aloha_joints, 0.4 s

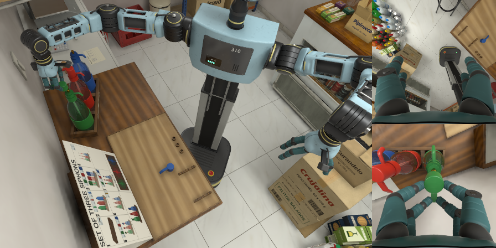R joints 79 83 -69 65 83 -97 -48, 416 -632 346, 2 -3 -100, 87 49 0, 29, tips 19 -22 129, 19 23 131, -19 11 130, -19 -11 130. L joints 143 57 -126 89 117 -101 116, 466 345 505, 0 0 -100, 0 -100 0, 112, tips 19 66 131, 19 -66 131, -19 -66 131, -19 66 131. Torso joints 899. Base. Camera 900 75 1165, -52 -14 -84, -35 94 7
[2.502, 0.987, -2.203, 1.547, 2.035, -1.770, 2.020, 1.00, 0.019, 0.066, 0.131, 0.019, -0.066, 0.131, -0.019, -0.066, 0.131, -0.019, 0.066, 0.131, 1.374, 1.445, -1.198, 1.138, 1.455, -1.691, -0.833, 0.26, 0.019, -0.022, 0.129, 0.019, 0.023, 0.131, -0.019, 0.011, 0.130, -0.019, -0.011, 0.130, 0.899, 0.000, 0.000, 0.000]

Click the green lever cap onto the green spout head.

[2.500, 0.985, -2.203, 1.544, 2.035, -1.768, 2.019, 1.00, 0.019, 0.066, 0.131, 0.019, -0.066, 0.131, -0.019, -0.066, 0.131, -0.019, 0.066, 0.131, 1.301, 1.503, -1.226, 1.239, 1.512, -1.596, -0.782, 0.12, 0.019, 0.004, 0.119, 0.019, -0.020, 0.105, -0.019, -0.027, 0.101, -0.019, 0.027, 0.102, 0.899, 0.000, 0.000, 0.000]
